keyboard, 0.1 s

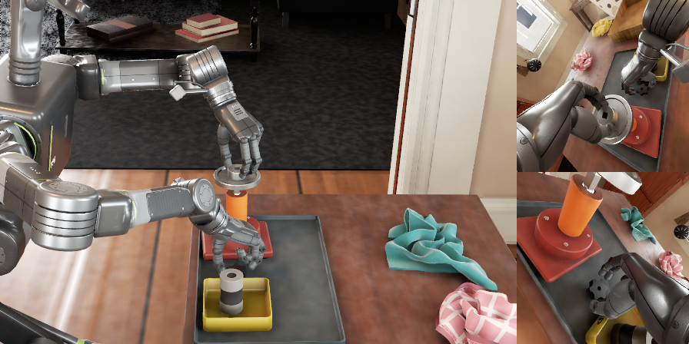R -26 908 1333, 0 100 0, 87 0 49, 49, tips 15 15 124, 24 79 125, 6 79 125, -10 40 66, -22 39 60. L -29 747 1464, 0 100 1, -73 0 68, 32, tips 16 -23 124, 23 -70 125, 7 -70 125, -10 -43 56, -22 -41 51. Base. Camera 945, 1 46 89, 100 -2 0

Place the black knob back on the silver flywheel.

R> f3 x17 thumb 0 6 0 index 0 -6 0 middle 0 -6 0 L> a1 f3 x15
